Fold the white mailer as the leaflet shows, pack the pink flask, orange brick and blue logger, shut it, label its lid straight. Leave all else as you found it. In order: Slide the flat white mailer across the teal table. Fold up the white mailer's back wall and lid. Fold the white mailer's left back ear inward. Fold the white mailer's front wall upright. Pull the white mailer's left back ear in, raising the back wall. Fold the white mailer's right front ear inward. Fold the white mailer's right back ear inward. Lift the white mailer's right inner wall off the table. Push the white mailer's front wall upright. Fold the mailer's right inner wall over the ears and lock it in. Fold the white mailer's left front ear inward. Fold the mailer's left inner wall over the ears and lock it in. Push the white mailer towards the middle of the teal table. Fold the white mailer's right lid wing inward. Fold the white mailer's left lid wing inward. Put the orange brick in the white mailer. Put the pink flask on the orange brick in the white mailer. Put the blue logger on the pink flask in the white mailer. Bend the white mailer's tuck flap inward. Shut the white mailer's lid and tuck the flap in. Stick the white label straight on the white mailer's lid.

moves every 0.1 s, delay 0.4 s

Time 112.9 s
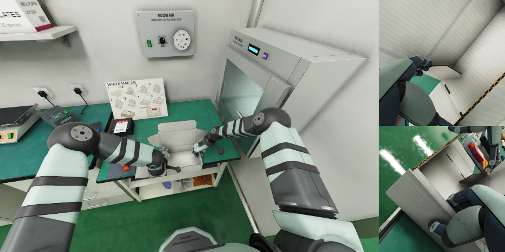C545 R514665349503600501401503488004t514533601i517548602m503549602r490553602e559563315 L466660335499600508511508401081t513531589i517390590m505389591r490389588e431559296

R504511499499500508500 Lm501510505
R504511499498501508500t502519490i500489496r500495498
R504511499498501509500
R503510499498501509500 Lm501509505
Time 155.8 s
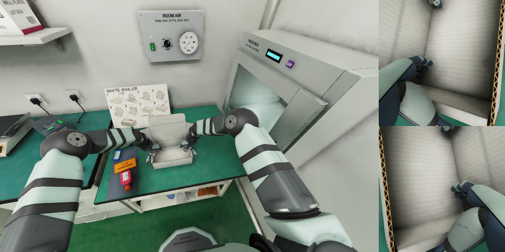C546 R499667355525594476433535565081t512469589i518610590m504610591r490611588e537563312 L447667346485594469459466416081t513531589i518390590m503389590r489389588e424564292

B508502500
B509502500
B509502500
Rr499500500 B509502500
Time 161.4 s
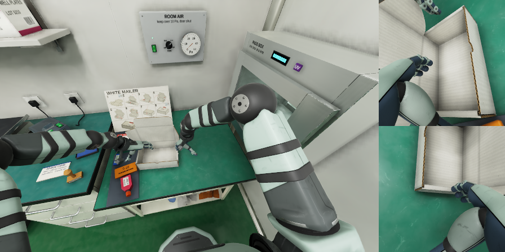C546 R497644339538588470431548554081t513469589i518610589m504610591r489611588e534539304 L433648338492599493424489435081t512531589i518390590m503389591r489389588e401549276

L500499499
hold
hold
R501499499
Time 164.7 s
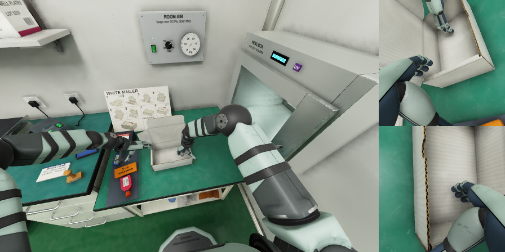C546 R495664344541586469431551551081t513469589i518610589m504610591r489611588e527558309 L432648338492599493424489435081t512531589i518390590m503389591r489389588e401550276

hold
R500500499500499500500 L493497500500500499500
L485494501501501498500
R501501498500499500500 L474489503502502497500
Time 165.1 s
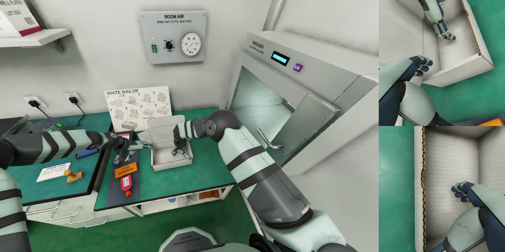C546 R490663343544583467433555549081t513469589i518610589m504610591r489611588e522560307 L433648338492599493424489435081t512531589i518390590m503389591r489389588e401550276

R501502497500498500500 L465485505503503496500
R501503496500498500500 L462485507503504496500
R501503496500498500500 L463486509503503497500
R503505496 L472490515502502498500
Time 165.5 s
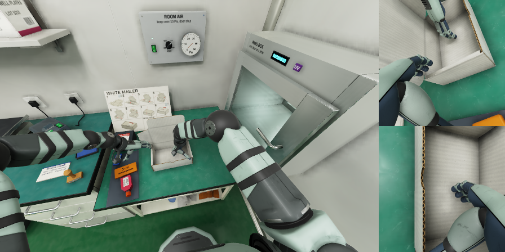C546 R490663343545583468432555549081t513469589i518610589m504610591r489611588e522560307 L429647338493600494424491436081t512531589i518390590m503389591r489389588e400550275

R505506496500499501500 L483493520502501499500
R506507496 L495497523
R506509496 L504498523500500500500
R506509496 L513500516
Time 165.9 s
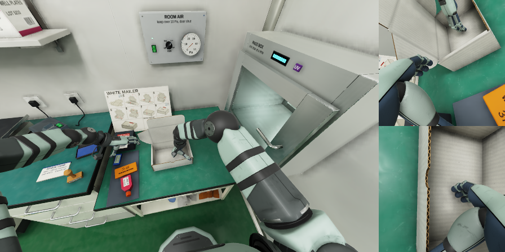C546 R490664342546583469431555547081t513469589i518610589m504610591r489611588e522560307 L414641342499600498421498439081t512531589i518390590m503389591r489389588e395552271

R506509495m499500502 L519501505500499500500
L521500490500498500500
Rm498500503 L520500478500497500500
L520500472500496500500
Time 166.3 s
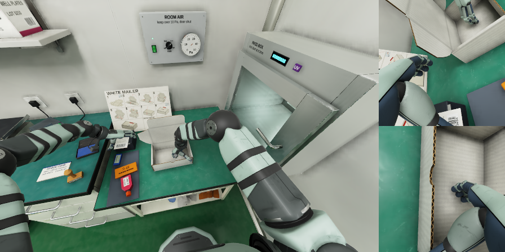C546 R491666342544585471429553547081t513469589i518610589m504611589r489611588e523560308 L410640352500600500420500440081t512531589i518390590m503389591r489389588e398558277

Rm498500504 L524501472500495500500e490487484
L531500478500494500500
Rm499501504 L535499485500493501500i502498499
L536499493500492501500
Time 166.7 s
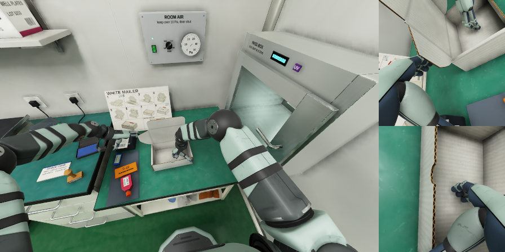C546 R491666342543586472429551548081t513469589i518610589m504610589r489611588e524560309 L417640349500600499422500438081t512531589i517391590m503389591r489389588e398554275

Rm499501503 L534499500500491500500i503496498
L526498503500493499500
R506509496 L513498502500496500500i504497498
L494500498500502500500
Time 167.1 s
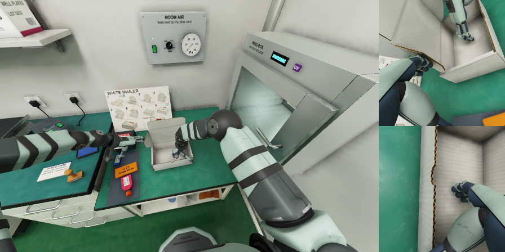C546 R491666342542586472428551548081t513469589i518610589m503610590r489611588e524560309 L428641340500600500428500430081t512531589i516392591m503389591r489389588e396548271

L479501493500506500500i502498498
L474502487
Rm498501502 L478503482500500500500i500499499
L488504478500493500500
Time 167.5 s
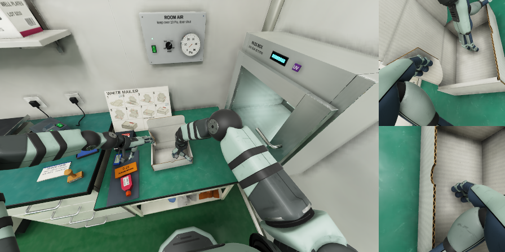C546 R491666342542586472428550548081t513469589i518610589m504610591r489611588e524560309 L438640340500600500436500423081t513531589i518390590m503389591r489389588e398547273

Rm498502502 L497504476500486500500i499501501
L502505476500483501500i498502501e488500483
L503505478500483501500
L502503486500489500500
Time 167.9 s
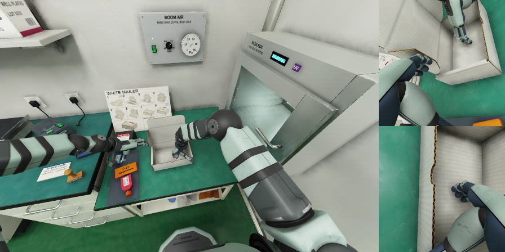C546 R491666342542587472428550548081t513469589i518610589m504610591r489611588e524560309 L429641335500600500433500426081t512531589i520388588m503389591r489389588e393547267

hold
hold
Rm498501501
hold
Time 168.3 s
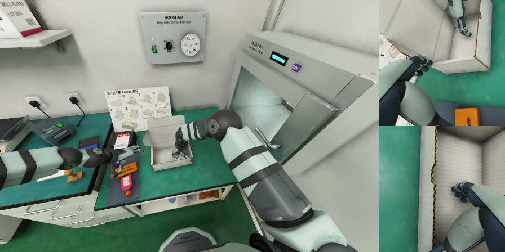C546 R491666343542587472428550548081t513469589i518610589m504611591r489611588e524560309 L428643325500600500451500413081t512531589i518390589m503389591r489389588e388547260

hold
Rm497502501 L502499501
hold
L502499501
